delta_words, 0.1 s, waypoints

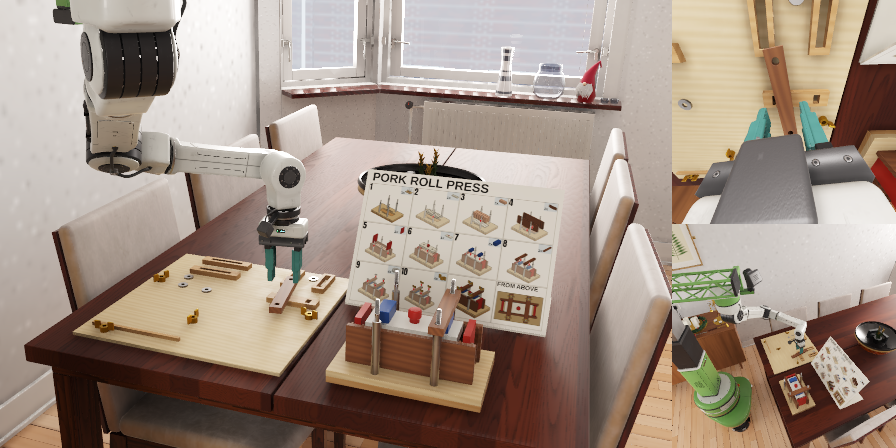R -99 622 1424, 0 100 0, 99 0 -17, 44. Base. Camera 694, 1 33 94, 100 -2 0

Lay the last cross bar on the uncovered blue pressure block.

R down 35 tipaway 0 B500500500
